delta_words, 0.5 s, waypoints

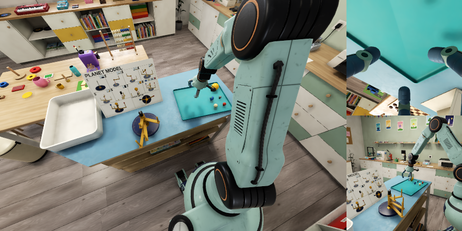R 154 577 551, -3 95 31, -92 9 -38, 68, tips 0 -42 146, 36 21 146, -36 21 146. Base. Camera 705, 0 86 52, 100 0 0

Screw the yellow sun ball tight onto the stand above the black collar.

R right 176 down 28 away 104 tipaway 3 ccw 2 tipright 7 open 1t500500500i501500500m499500500
